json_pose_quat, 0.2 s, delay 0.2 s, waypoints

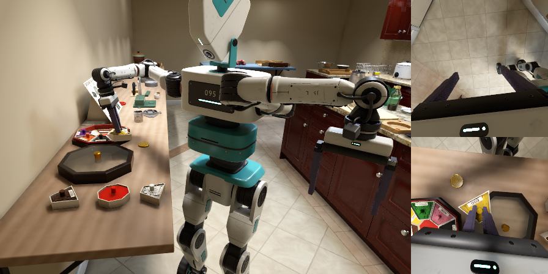R 196 -475 134, -12 17 -98, 79 61 1, 18. L 330 500 221, 0 0 -100, 0 -100 0, 128. Base. Camera 977 511 587, -78 -50 -37, -55 84 4
{"right": {"position": [0.196, -0.475, 0.134], "rotation": [0.093, -0.440, -0.892, -0.050], "gripper": 0.018}, "left": {"position": [0.330, 0.500, 0.221], "rotation": [0.000, 1.000, 0.000, 0.000], "gripper": 0.128}, "base": [0.000, 0.000, 0.000]}

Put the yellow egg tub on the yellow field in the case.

{"right": {"position": [0.120, -0.587, 0.135], "rotation": [0.097, -0.366, -0.925, -0.039], "gripper": 0.013}}
